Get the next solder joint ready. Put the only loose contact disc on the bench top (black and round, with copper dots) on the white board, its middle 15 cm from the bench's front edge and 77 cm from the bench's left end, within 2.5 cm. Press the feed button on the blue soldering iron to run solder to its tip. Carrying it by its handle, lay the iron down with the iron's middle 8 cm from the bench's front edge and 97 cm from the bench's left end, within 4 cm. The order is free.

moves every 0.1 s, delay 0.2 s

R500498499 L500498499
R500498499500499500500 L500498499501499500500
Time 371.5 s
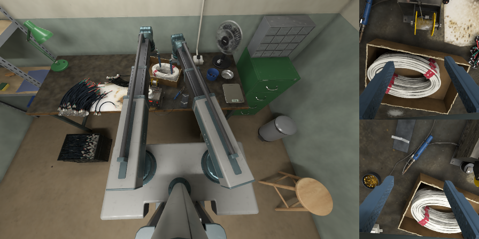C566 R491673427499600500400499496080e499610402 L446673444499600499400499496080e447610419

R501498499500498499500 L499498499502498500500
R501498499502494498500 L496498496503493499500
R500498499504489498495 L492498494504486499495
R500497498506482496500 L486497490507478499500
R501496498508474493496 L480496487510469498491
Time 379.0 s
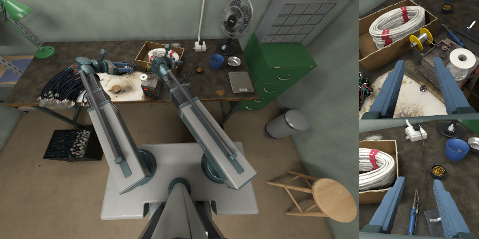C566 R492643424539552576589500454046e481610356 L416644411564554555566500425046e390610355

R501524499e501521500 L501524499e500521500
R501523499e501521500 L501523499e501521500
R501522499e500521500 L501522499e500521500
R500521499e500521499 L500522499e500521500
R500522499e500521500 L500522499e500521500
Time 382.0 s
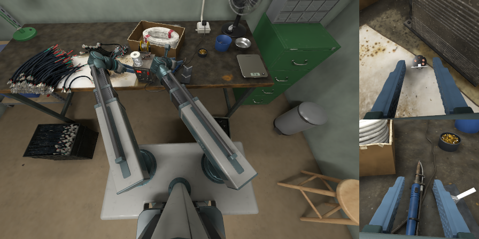C566 R492642424540550577589500454046e481610355 L420655415552572547567500426043e399610364

L501498499500500500460
hold
L500498500501500500472
hold
L501498499
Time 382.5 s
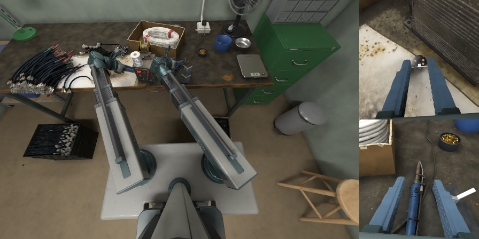C566 R493642424540550577589500454046e481610355 L420655415552572547567500426026e399610364

L501492499503500497500
L501485500506500493500
L502481500507500492500
L502481500507500492500
L501488500
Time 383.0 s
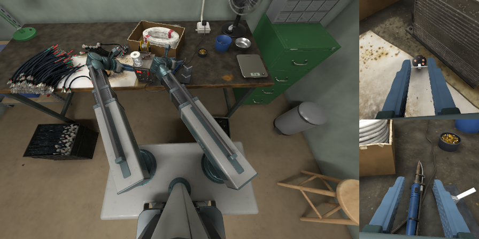C566 R492642424540550577589500454046e481610355 L421650415557564552567500426026e397610361

L501495500502500499500
hold
hold
L497496499501499499500
L491494499502498498500
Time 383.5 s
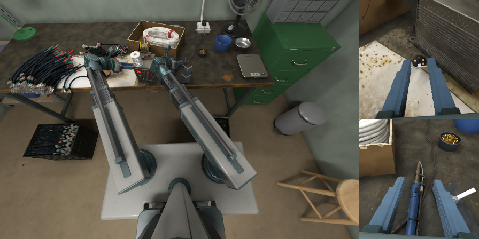C566 R492642424540550577589500454046e481610355 L421648416560559554567500426026e396610360

L478493500502496497500
L464493500502492498500
L451495500501489499500
L444497500501488500500
L440499500500488500500
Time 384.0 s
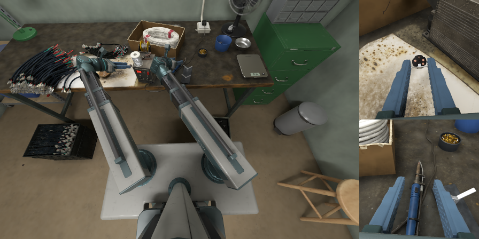C566 R492642424540550577589500454046e481610355 L405645416555555563575500434026e385610356

L440499500500487500500
L439499500500487500500
L440499499500487500500
L439499499500487500500
L441499499500487501500
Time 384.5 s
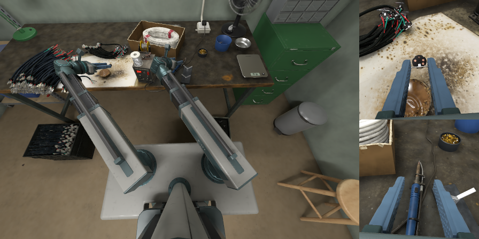C566 R493642424540550577589500454046e481610355 L374645416540555573588499452026e368610353

L448500499499488501500
L458503498498490501500
L474508498495494502500
L487514498492497503500
L496516498490499504500
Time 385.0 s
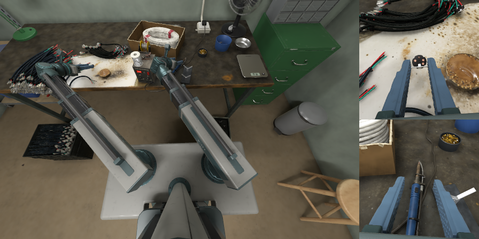C566 R493642424540550577589500454046e481610355 L346647416524558578596499471026e351610350

L500515498490500503500
L501511498492500502500
L501507498495500502500
hold
hold
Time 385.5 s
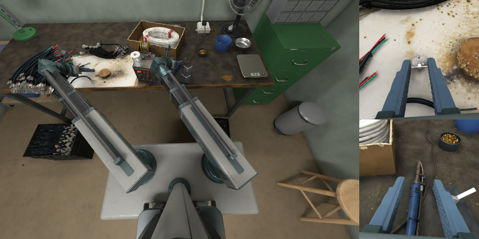C566 R493642424540550577589500454046e481610355 L344655415519571567596500473026e350610356

hold
L501499499500500500518
hold
hold
hold
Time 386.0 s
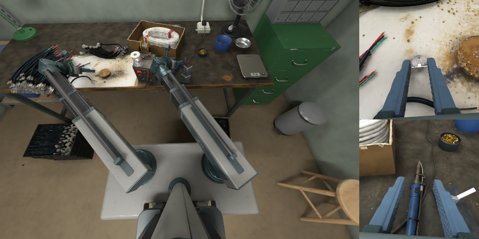C566 R493642424540550577589500454046e481610355 L344655415519572567596500473026e350610356

hold
hold
L500495499502500500500
L500490497505500499500
L497484487508500497500
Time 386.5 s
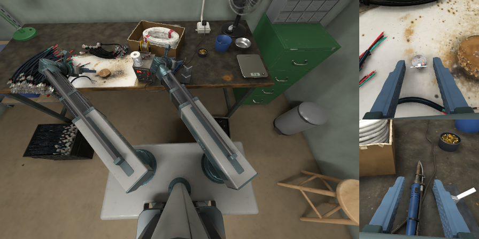C566 R493642424540550577589500454046e481610355 L344655415519572567596500473044e351610356

L493479473511500497500
L491477463512500497500
L490480459510500497500
L490486463506500498500
L493493472
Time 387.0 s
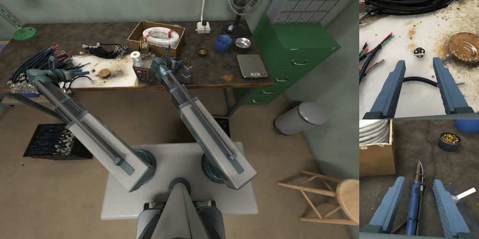C566 R493642424540550577589500454046e481610355 L340646400522557579596500473044e346610336

L496497483501500500500
L499498493
hold
hold
hold
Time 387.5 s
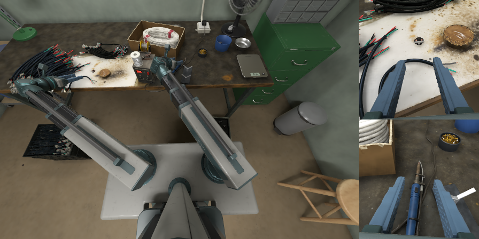C566 R493642424540550577589500454046e481610355 L338644392523554581596500473044e345610328

hold
R502501501499500500460
R503504503498499501460
R504507506496499502460
R504510507495500503500
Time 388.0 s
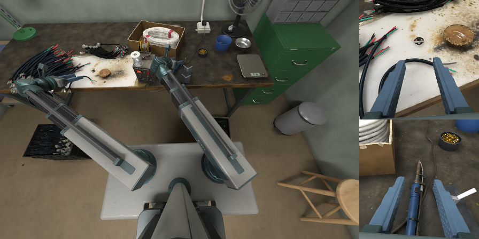C566 R493643425539552576589500455046e482610357 L338644392523554581596500473044e345610328

R504511507494500504460
R504511506494500503472
R503510503494500503500
R501509500495500503500
R501508499495500503500
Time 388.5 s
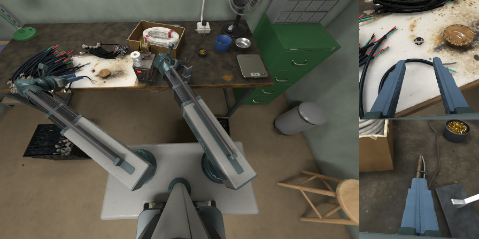C566 R494649429536562570589500455000e484610363 L338644392523554581596500473044e345610328

R501507499496500502500
hold
R500503499499500501500
hold
hold
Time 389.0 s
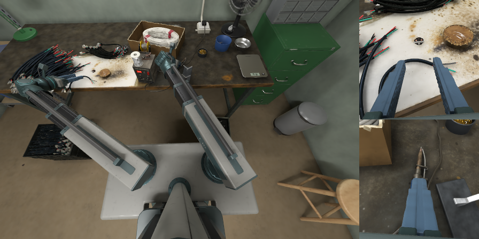C566 R495651429534566567589500455000e485610365 L338644392523554581596500473044e344610328

hold
hold
hold
R499502500
R499499500500500500500
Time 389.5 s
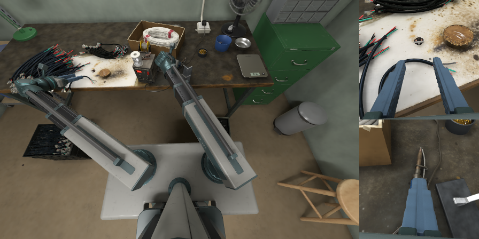C566 R495651429534565567589500455000e485610365 L338644392523554581596500473044e344610328

R499495500503500499540
R498491496504500498540
R496490490504500498540
R495492488503500499540
R495496488501500500537
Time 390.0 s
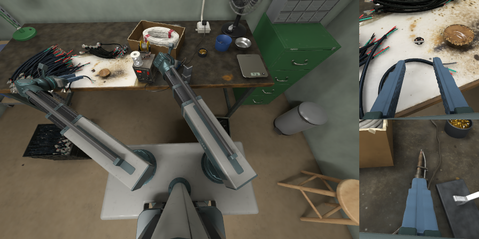C566 R494649427536561570589500455000e484610363 L338644392523554581596500473044e345610328

R498498493
R500498497
hold
hold
R501502500498500501500
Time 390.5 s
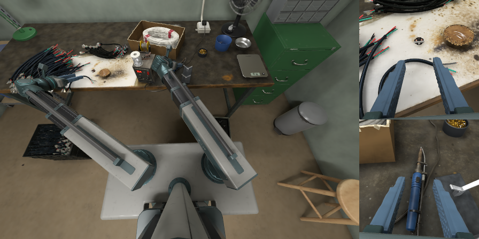C566 R492648423536560571589500455044e482610358 L338644392523554581596500473044e345610328

R500505500496500502500
R500508499495500503500
R500511498493500504500
R500511499493499504500
R500509499494500503500
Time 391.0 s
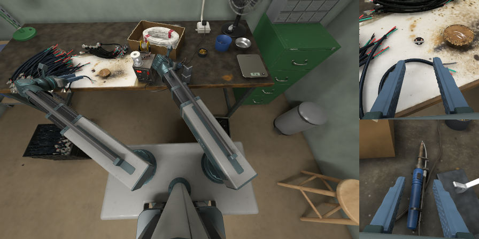C566 R492651423534565568589500455044e483610359 L338644392523554581596500473044e345610328

R500505499496500502500
hold
R501499499
hold
R501498499500500500460
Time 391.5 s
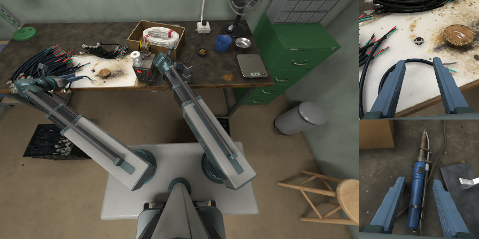C566 R491655423531571563589500455044e484610363 L338644392523554581596500473044e345610328

R501498499500500500460
R501498499500500500460
hold
R501499500500500501468
hold
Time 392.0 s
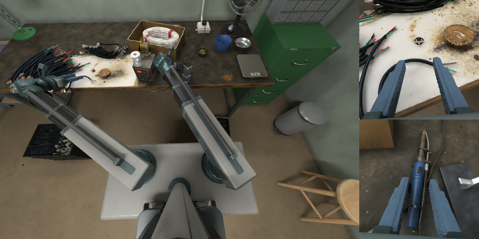C566 R491655423532571563589500455025e484610362 L338644392523554581596500473044e345610328

hold
hold
hold
hold
R501497499 L501497499
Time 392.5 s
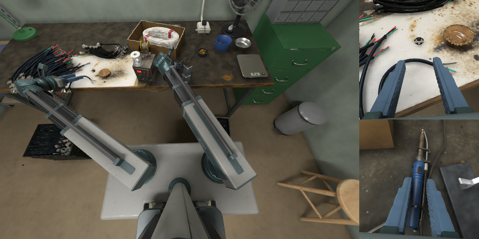C566 R491655423531571563589500455023e484610362 L338644392523554581596500473044e345610328

R501493499e499493501 L501492499e499493500
R501486500e499487501 L501485500e499487501
R501479500e499482500 L500479499e499482500
R501474499e499479499 L501474499e499479499
R501469499e498478497 L501470499e499478498
